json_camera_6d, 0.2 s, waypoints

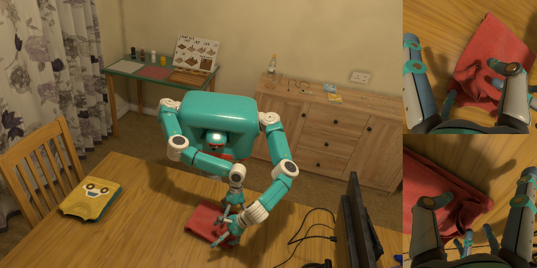R 146 363 1281, -4 91 42, 80 28 -54, 80, tips 0 -47 123, 96 0 108, 0 47 123, -94 0 111. L 91 416 1174, -54 58 62, -63 -76 16, 81, tips 0 47 123, 96 0 109, 0 -47 123, -96 0 109. Base. Camera 1056, 7 -82 -56
{"right": {"position": [0.146, 0.363, 1.281], "rotation": [0.602, -0.312, 0.735, 0.798, 0.278, -0.535], "gripper": 0.080, "thumb": [0.000, -0.047, 0.123], "index": [0.096, 0.000, 0.108], "middle": [0.000, 0.047, 0.123], "ring": [-0.094, 0.000, 0.111]}, "left": {"position": [0.091, 0.416, 1.174], "rotation": [-0.560, 0.304, -0.771, -0.631, -0.759, 0.159], "gripper": 0.081, "thumb": [0.000, 0.047, 0.123], "index": [0.096, 0.000, 0.109], "middle": [0.000, -0.047, 0.123], "ring": [-0.096, 0.000, 0.109]}, "base": [0.000, 0.000, 0.000]}

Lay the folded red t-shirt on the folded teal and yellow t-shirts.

{"right": {"position": [0.147, 0.355, 1.277], "rotation": [0.602, -0.315, 0.733, 0.798, 0.275, -0.537], "gripper": 0.080, "thumb": [0.000, -0.047, 0.123], "index": [0.096, 0.000, 0.108], "middle": [0.000, 0.047, 0.123], "ring": [-0.096, 0.000, 0.108]}, "left": {"position": [0.091, 0.407, 1.166], "rotation": [-0.566, 0.311, -0.764, -0.650, -0.738, 0.182], "gripper": 0.081, "thumb": [0.000, 0.047, 0.123], "index": [0.096, 0.000, 0.109], "middle": [0.000, -0.048, 0.123], "ring": [-0.096, 0.000, 0.109]}, "base": [0.000, 0.000, 0.000]}
